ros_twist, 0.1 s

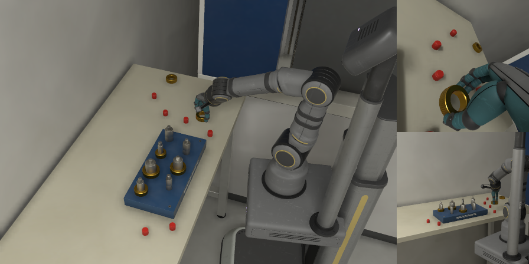R 357 -175 66, 0 -1 -100, 51 -86 1, 41, tips 12 11 104, 21 65 105, 6 65 105. Base. Camera 254 1010 1118, 7 -72 -69, -99 -12 2

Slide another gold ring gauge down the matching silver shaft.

twist: {linear: {x: 0.113, y: 0.125, z: 0.105}, angular: {x: 0.00, y: 0.04, z: 0.66}}
gripper: {position: 0.026}
thumb: {thumb_x: 0.000, thumb_y: 0.000, thumb_z: 0.000}
index: {index_x: 0.000, index_y: 0.000, index_z: 0.000}
middle: {middle_x: 0.000, middle_y: 0.000, middle_z: 0.000}
cmd_vel: {linear: {x: 0.000, y: 0.000}, angular: {z: 0.00}}
